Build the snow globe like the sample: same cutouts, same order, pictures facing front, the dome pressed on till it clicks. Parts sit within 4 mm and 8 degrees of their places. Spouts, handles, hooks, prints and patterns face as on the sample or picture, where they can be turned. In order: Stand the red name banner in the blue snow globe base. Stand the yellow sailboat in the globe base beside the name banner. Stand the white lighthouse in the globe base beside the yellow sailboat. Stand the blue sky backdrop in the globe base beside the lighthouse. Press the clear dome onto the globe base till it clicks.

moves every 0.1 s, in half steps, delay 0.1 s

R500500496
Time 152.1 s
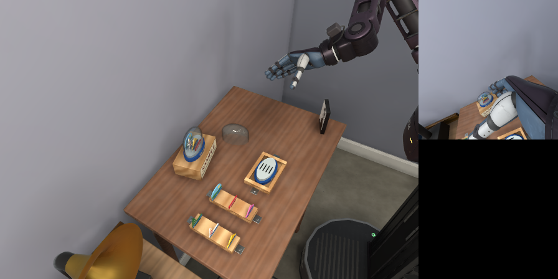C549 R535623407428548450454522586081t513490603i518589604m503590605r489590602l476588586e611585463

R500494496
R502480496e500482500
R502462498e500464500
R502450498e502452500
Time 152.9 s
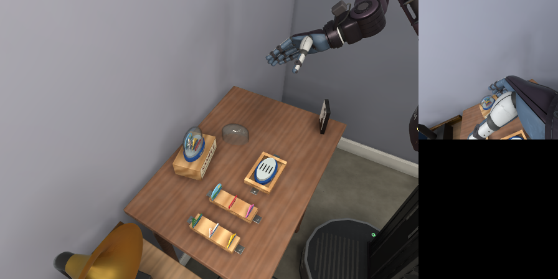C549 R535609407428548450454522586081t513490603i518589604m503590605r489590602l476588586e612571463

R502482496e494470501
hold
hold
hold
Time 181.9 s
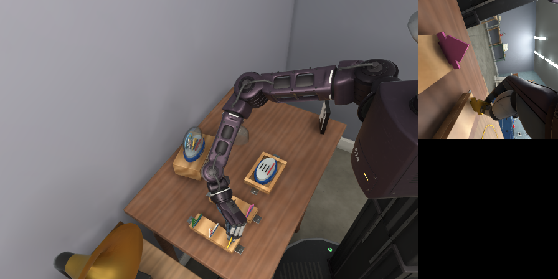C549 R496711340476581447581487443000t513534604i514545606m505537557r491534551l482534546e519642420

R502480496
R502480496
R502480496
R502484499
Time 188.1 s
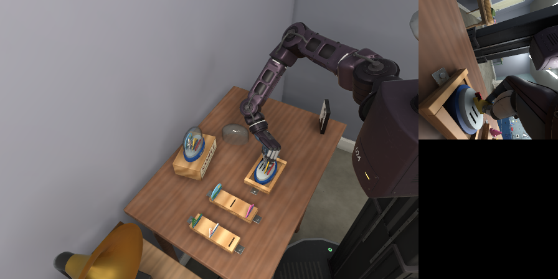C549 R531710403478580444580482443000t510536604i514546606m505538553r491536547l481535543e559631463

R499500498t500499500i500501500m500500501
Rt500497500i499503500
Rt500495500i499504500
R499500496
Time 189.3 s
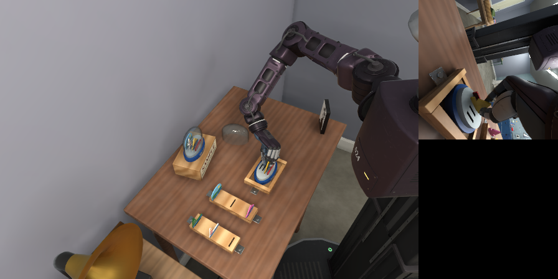C549 R531707403478580445580482443001t512530605i513550605m506537559r492534552l482533547e561630464

R458458451t500497500m500500502r500500502l500500501e462486487
R440476432r500500502l500500501
R428492420501500502500l500500501
R426500417m500500501l500500501
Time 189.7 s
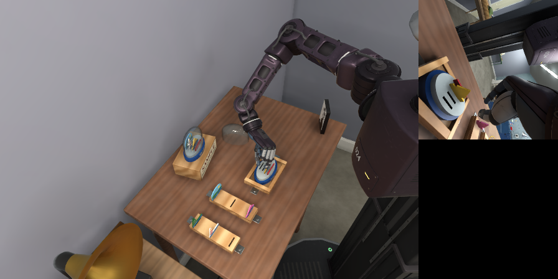C549 R522700392478581445580482443006t513526604i513553605m506537561r492534555l482533549e550629459

R428500416502500503500l500500501
R428498416
R429498418
R428498416501500502500
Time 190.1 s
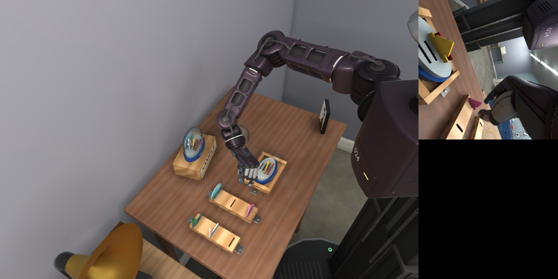C549 R506700376478581446581484443006t513526605i513553605m506537562r492534555l482533550e534631446

R429498418502500503500
R429498418
R436502425502500503500
R448504436
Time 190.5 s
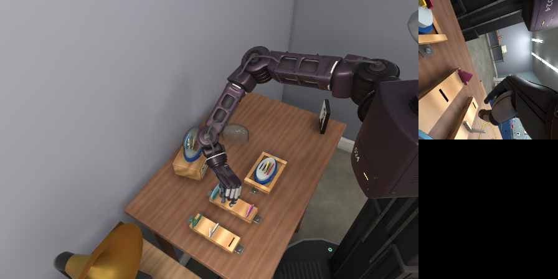C549 R491700359477581446581485443006t513526605i513553605m506537562r492534555l482533550e522634430

R461506452
R475508466
R488510479
R497510488
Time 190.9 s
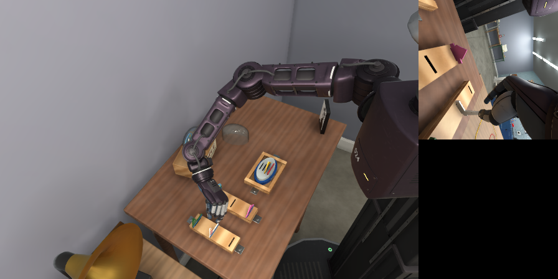C549 R484702350477581447581486443006t513526605i513553605m506537562r492534555l482533550e518637421

R498506494
hold
hold
R503500498
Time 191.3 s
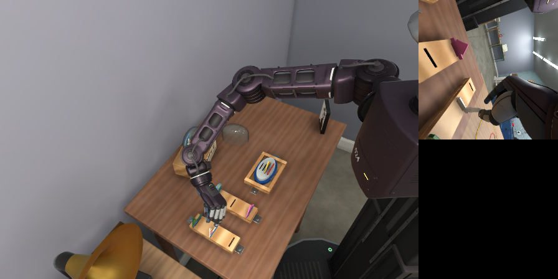C549 R483703349476581447581487443006t513526605i513553605m506537562r492534555l482533550e518638420

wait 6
R501508494501502502500
R498516489
R494522484
R493524483
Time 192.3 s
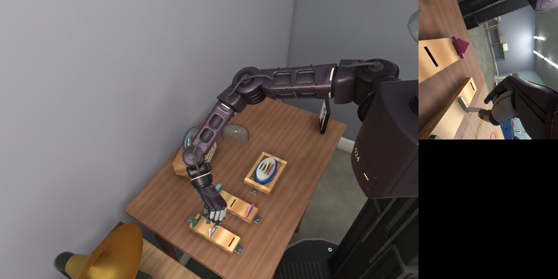C549 R483706348475581447581487442006t513526605i513553605m506537562r492534555l482533550e517640418

R494518484
R498512489
hold
hold
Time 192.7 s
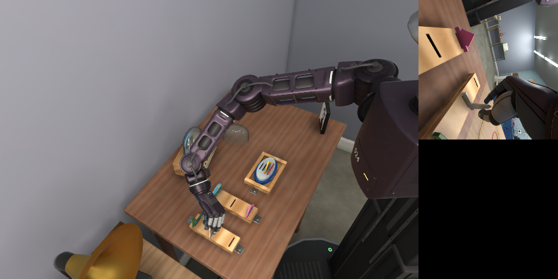C549 R482709346476581447581487443006t513526605i513553605m506537562r492534555l482533550e517642415

hold
Rt500505500i500495500
hold
Rt500505500i500494500
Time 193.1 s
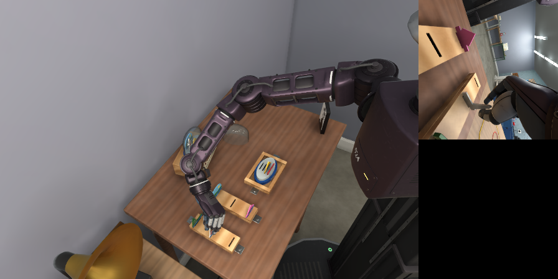C549 R482709346475581447581487442003t513528605i513551606m506537562r492534555l482533550e517642415

Rt500505500i501494500
Rt500505500i501494500
Rt500505500
R503498498t501504498i501494498
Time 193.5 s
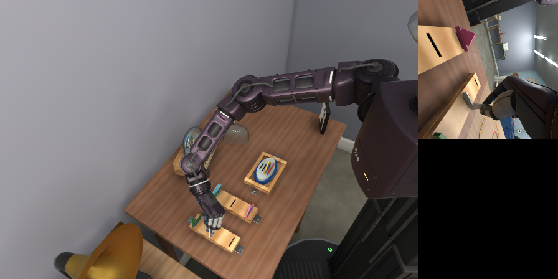C549 R482709346475581447581487442000t512532605i514545606m506537562r492534555l482533550e517642415

R503494498t501506497i501494498m500499497r500500498l501500498
R502488499i501495498m500500497
R501480497i500497499r500500497
R502476496m500500497l500500498
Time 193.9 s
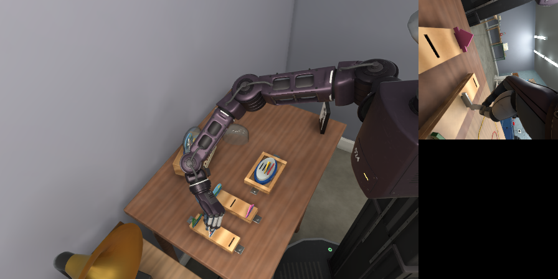C549 R481707346475581447581487442000t513531605i514542605m506537559r492534553l482533548e517640416

R503476498
R502480499r500501498l500501499
R502488499
R502494499
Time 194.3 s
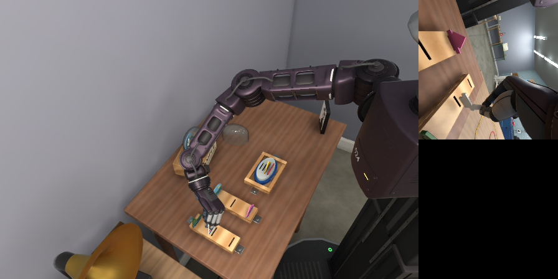C549 R482703346475581447581487442000t513531605i514543605m506537557r492535551l482534546e517638418

hold
R502498496
hold
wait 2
R513498513
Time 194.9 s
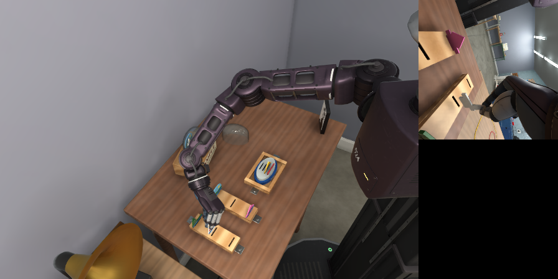C549 R482703346475581447581487442000t513531605i514543605m506537557r492535551l482534546e517638418

R526496528e513484537
R546494551e526478564
R560494566501502502500e537476581
R569494579e547478589
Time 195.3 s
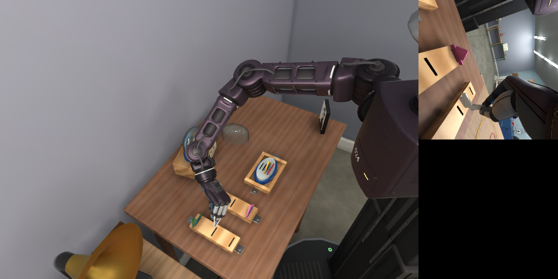C549 R489702355474581448580488442000t513531605i514543605m506537557r492535551l482534546e521634429

R574494586
R575492585
R574492583
R575494585
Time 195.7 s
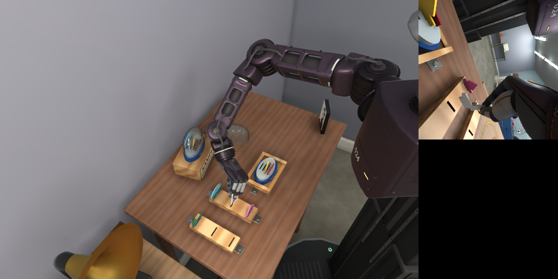C549 R504701373474581448580488441000t513532605i514543605m506537557r492535551l482534546e534630447

R575494585502500499500
R575494587
R572494584
R566498574
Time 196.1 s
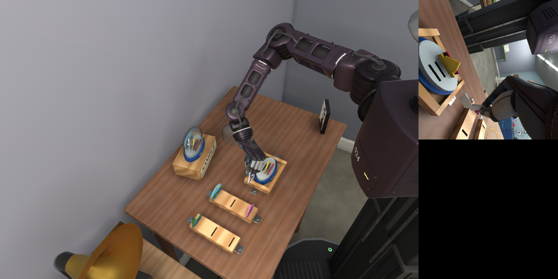C549 R517700389473582449580489441000t513532605i514543605m506537557r492535551l482534546e547628457

R556502559502500499500
R538510539
R523514521
R512516507
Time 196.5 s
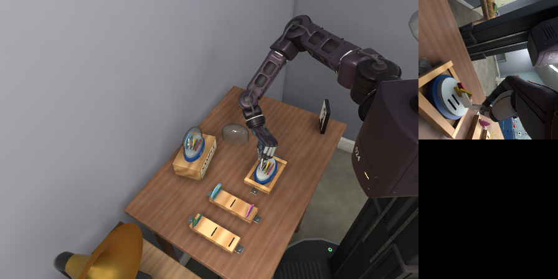C549 R527701400473582449580489441000t513532605i514543605m506537557r492535551l482534546e561627464

R504512499
R501508497
hold
hold
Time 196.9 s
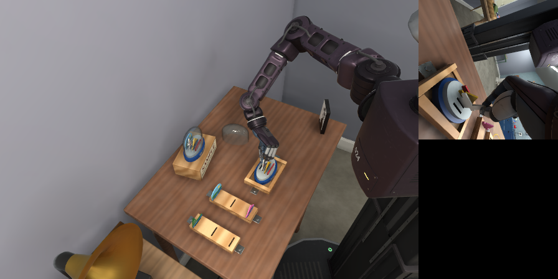C549 R528703401474582449580489441000t513532605i514543605m506537557r492535551l482534546e561627464

Rt502507498i500498499m500500499l500500499
hold
hold
hold
hold
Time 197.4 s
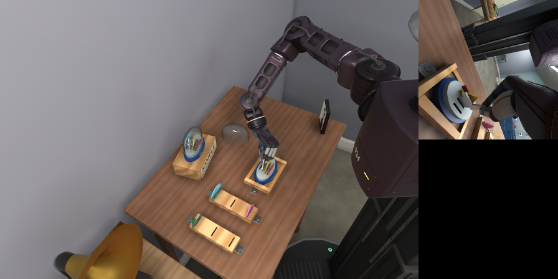C549 R528703401474582449580489441000t513532605i514543605m506537556r492535550l482534545e561627464

R499498498
hold
hold
R501500497
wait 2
R499500498501498502500
R499502498501496502500
R499504498500496500500
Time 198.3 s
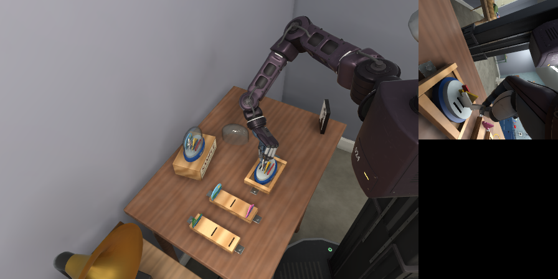C549 R528703401474582449580489441000t513532605i514543605m506537556r492535550l482534545e561627464

R499504498
R499504498
R501506497
hold
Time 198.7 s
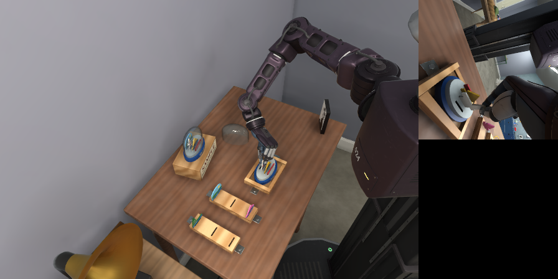C549 R527704401475582449581489443000t513532605i514543605m506537556r492535550l482534545e560628464

hold
hold
R503504501t502513495i501494497
R503508501t503519492i503487494r500500499
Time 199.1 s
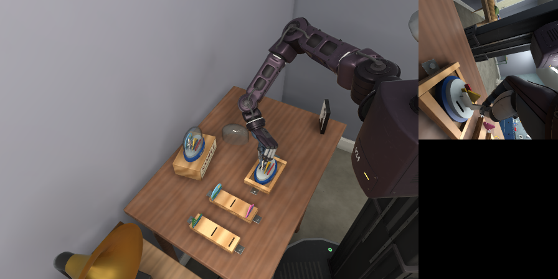C549 R527704401475582449581489443000t513532605i514543605m506537556r492535550l482534545e560628464

R504512502t503522490i503484492m500501498r500501498l500501499
R501512502t504521491l500501498
R502512503m500500498r500501498
R502514503t505517493i503481491m500500498
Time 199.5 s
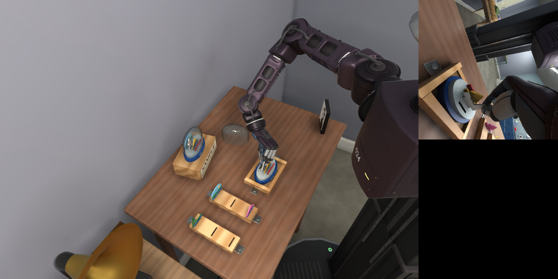C549 R528706401475582448581489443000t511536603i514546606m506537554r492536548l482535544e559629463

R502514503
R502514503t507515494i503479490r500500499
R502512503
Rt510514494
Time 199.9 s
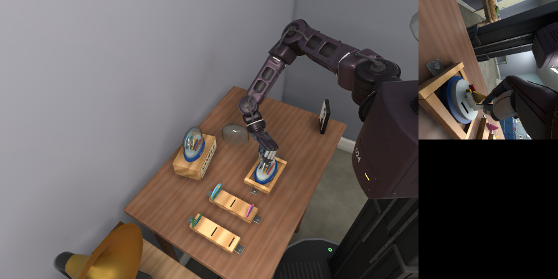C549 R528708401475582448581489442000t510536603i515545606m506537553r492536547l482535543e559630463

Rt508516493i503480491
hold
hold
R502506503t508519491i504478489
R501510504t509519491i505477489
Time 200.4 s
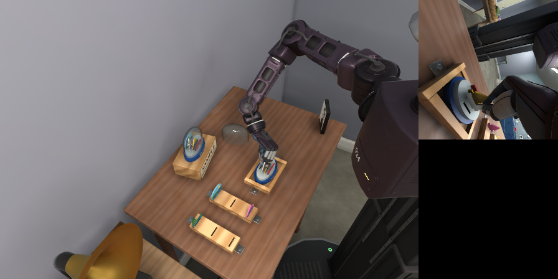C549 R528708402475582448581489443000t510536603i514545606m506537553r492536547l482535543e559630463

R501512504i505477488
R502514506i505477489
R502514506
hold
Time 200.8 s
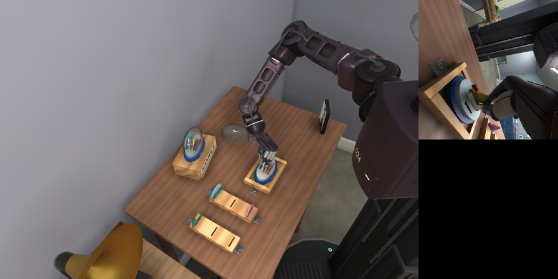C549 R528709402475582448581489443000t510537603i514546606m506537553r492536547l482535543e559630463

Rt505518491i505476487
hold
hold
hold
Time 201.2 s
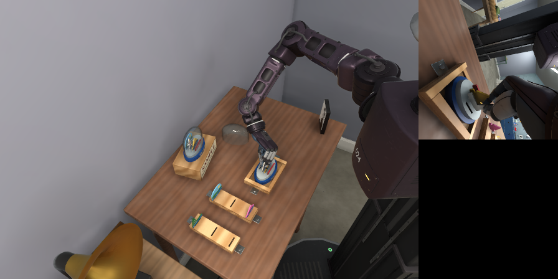C549 R528709402475582448581489442000t509537602i514546606m506537553r492536547l482535543e559630463

R499506503
R497504499t505514494i503481492
R496502498t502505499i501493498
R496500498t500499500i500501500
Rt499497500i499502499
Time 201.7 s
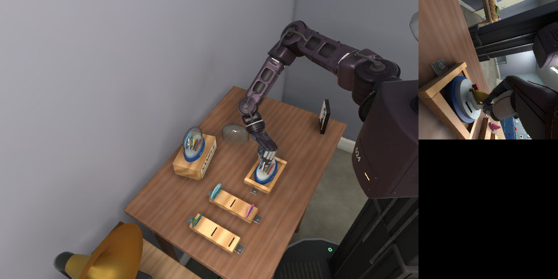C549 R527709402475582448581489442000t509536603i513548606m506537553r492536547l482535543e558630463

Ri500502499
R499500496t500498500
hold
Rt500500499
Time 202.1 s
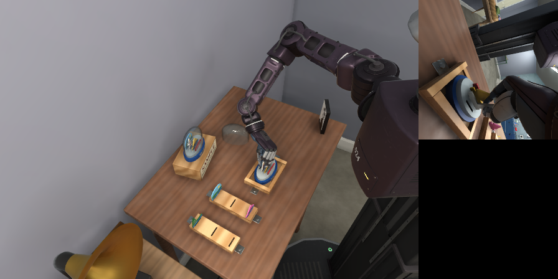C549 R527709402475582449581489442000t509534602i514549605m506537553r492536547l482535543e558630463

Rt500501500
hold
R501492497
R501478497
R494460494502500499500t501495501i499504500m500498503r500499503l500499503
R481444489503500498500t502493501m500499506
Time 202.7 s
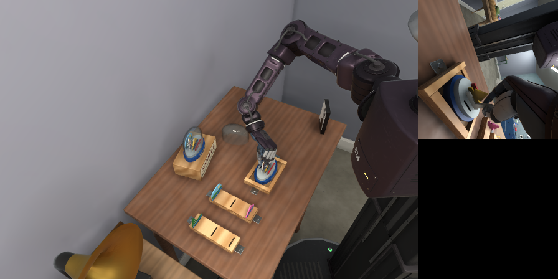C549 R527707402475582449581489442000t509534603i514549605m506537553r492536547l482535543e559629463

R457446478507500496500t503493501m500499506r500498504
R429468465509500492500i500501500m500500503r500499505l501498503
R408488455512500489500m500500502l501499503
R399498452514500488500t501499500m500500502l501499502
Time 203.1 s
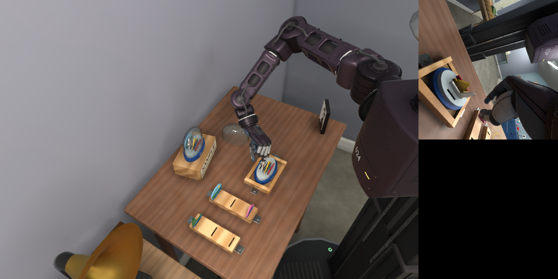C549 R517697397478585453581488442005t512527604i513553605m506536559r492534553l482533547e548626458

R403502454515500490500r500500502l500500501
R405502455513500491500m499500502l500500501
R417504459512500492500
R434506465510502493500
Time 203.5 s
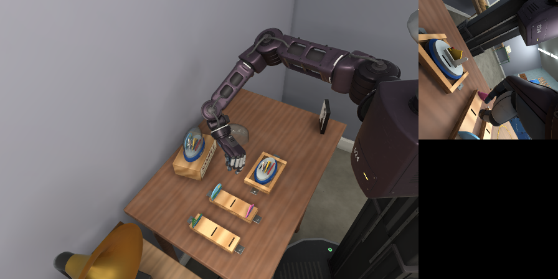C549 R497698388485591461580488441006t512526604i513553605m505536561r492534555l482532549e530628443

R453510473508502494500m500501501
R471512481
R487512487504500499500
R497510492
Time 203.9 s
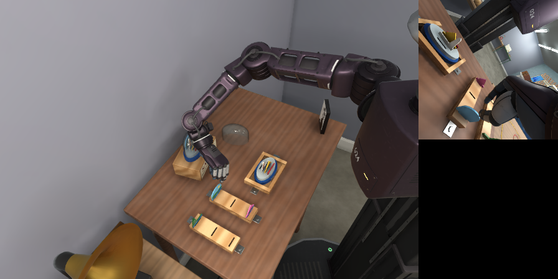C549 R488700384489593465579487440006t512526604i513553605m505536562r492534556l482532550e525630436

hold
R502504499
R502500499
hold
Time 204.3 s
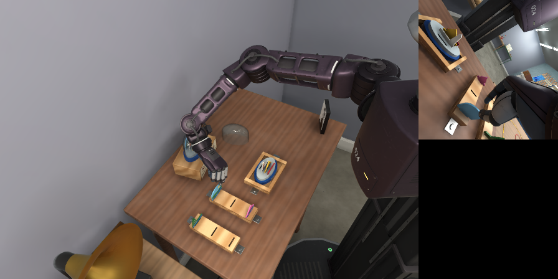C549 R487702383489594467579488440006t512526604i513553605m505537562r492534556l482532550e524631434

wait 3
R503498498
hold
R503500498
R503500498
hold
hold
R499508496
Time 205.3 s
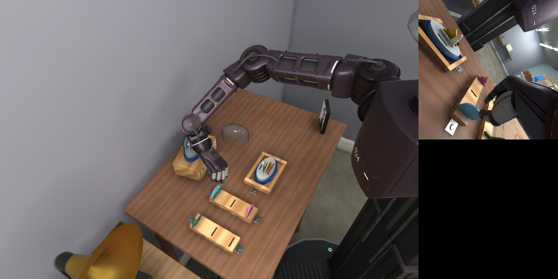C549 R488702383489594467579488440006t512526604i513553605m505537562r492534556l482532550e524631435

R497518492
R498526489497500499500
R497528488
R499522491
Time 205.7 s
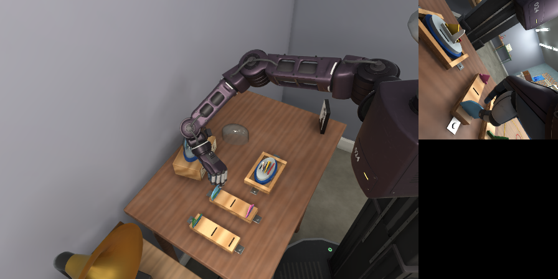C549 R487706382489593465579487440006t512526604i513553605m505537562r492534556l482532550e523634432

R500512493
hold
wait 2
Rt500503500i500495500
hold
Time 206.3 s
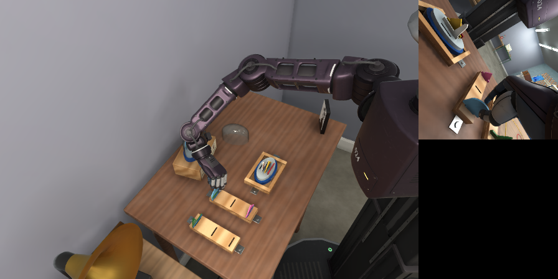C549 R487708381489593465579487440006t512526604i513553605m505537562r492534556l482532550e522636431

Rt500503500i500495500
Rt500503500i500495500
Rt500503501i500495500
Rt500503501i501494500
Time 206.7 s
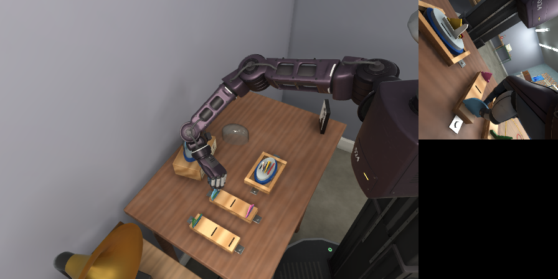C549 R487708381489593465579487440000t512530604i513548606m505537562r492534556l482532550e522635431

Rt500504500
Rt500502499
Rt501507497i501495498m500500499r500500499l500501499
Rm500500497r500500497l500501498
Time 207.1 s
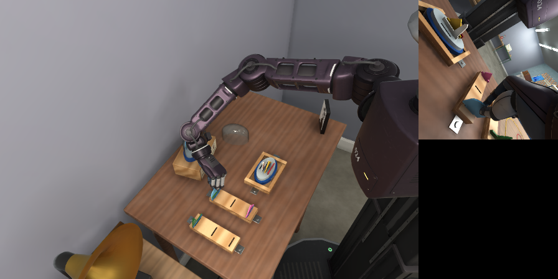C549 R487708381489593465579487440000t512531605i514543605m505537562r492534556l482532549e522635431

R502498496t501508498i501495499
R502494496m500500497l500500498e496490498
R502488499i500496499m500500497r500500498l500500498
R502480499
